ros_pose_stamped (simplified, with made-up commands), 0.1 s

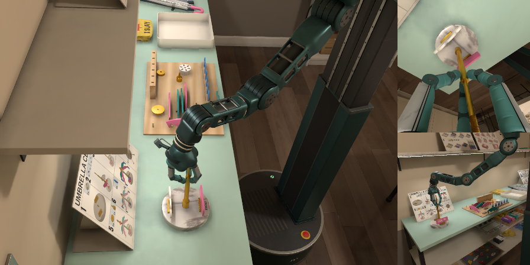R 604 214 196, -21 3 -98, -97 -11 20, 14, tips 0 -16 153, 14 8 154, -12 7 153. Base. Camera 881 903 1183, -27 -64 -72, -94 32 7
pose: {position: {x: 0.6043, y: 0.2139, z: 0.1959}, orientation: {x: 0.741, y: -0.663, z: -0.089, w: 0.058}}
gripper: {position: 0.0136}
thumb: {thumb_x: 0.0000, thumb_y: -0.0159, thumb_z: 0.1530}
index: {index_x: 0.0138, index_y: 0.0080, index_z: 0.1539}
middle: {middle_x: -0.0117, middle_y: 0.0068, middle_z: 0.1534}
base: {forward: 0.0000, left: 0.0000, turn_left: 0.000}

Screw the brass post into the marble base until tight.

pose: {position: {x: 0.6040, y: 0.2139, z: 0.1952}, orientation: {x: 0.592, y: -0.799, z: -0.098, w: 0.041}}
gripper: {position: 0.0000}
thumb: {thumb_x: 0.0000, thumb_y: -0.0058, thumb_z: 0.1490}
index: {index_x: 0.0034, index_y: 0.0015, index_z: 0.1478}
middle: {middle_x: -0.0027, middle_y: 0.0013, middle_z: 0.1474}
